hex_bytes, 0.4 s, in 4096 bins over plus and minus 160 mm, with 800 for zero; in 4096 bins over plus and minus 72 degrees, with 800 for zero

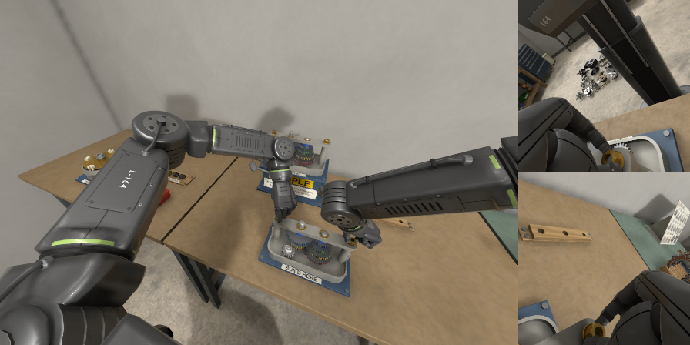R 253 431 253, 0 100 0, 99 0 13, 4, tips 14 27 104, 13 50 105, 6 37 53, -8 36 48, -18 35 43. L 59 430 332, 0 100 0, -14 1 99, 4, tips 13 -29 104, 13 -52 106, 6 -38 53, -9 -36 47, -18 -35 43. Base. Camera 576, 0 62 79, 100 0 0

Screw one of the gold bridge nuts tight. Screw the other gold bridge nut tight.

8027FC7FF800800800FFF8008008008008008008008008008008008008008008007FE7F880A800800800FFF7E68038018008008008008008008027F57F4800800800800800800
